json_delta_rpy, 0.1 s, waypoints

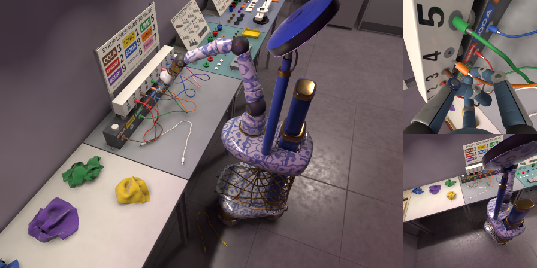R 645 59 1048, 58 23 -78, -82 14 -56, 16, tips 0 27 100, 10 5 146, -10 3 146. Base. Camera -143 1226 2169, 27 -62 -74, -92 -39 -1

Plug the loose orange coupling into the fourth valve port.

{"arm": {"position": {"x": 6.3, "y": 0.0, "z": -0.9}, "rotation": {"roll": 0.0, "pitch": 0.2, "yaw": 0.1}, "grip": 0.01, "index": {"index_x": -9.0, "index_y": -1.7, "index_z": -4.5}, "middle": {"middle_x": 9.7, "middle_y": -2.1, "middle_z": -4.6}}, "base": {"forward": 0.5, "left": 0.0, "turn_left": 0.0}}
